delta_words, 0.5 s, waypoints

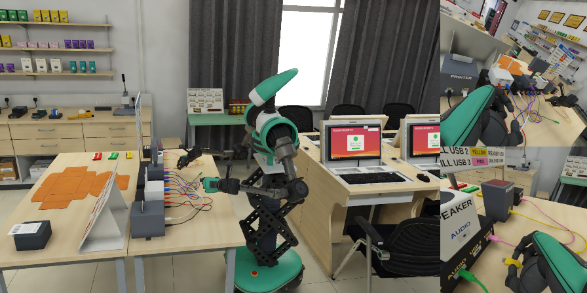R -258 891 1942, -50 85 -14, -25 1 97, 2, tips 18 35 107, 19 59 109, 7 45 63, -10 43 56, -22 42 51. L -24 718 1438, 1 40 92, 100 -1 0, 7, tips 17 -31 107, 18 -62 108, 6 -43 74, -10 -40 66, -22 -39 60. Base. Camera 934, 1 35 94, 100 -3 0

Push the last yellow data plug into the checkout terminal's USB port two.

R left 42 down 21 near 5 cw 4 close 2t503527479i506472477m500499500r500499500l500500500 L right 0 tipaway 0 close 1t499500500i499500500m500500499r500500500l500500500 B500500500
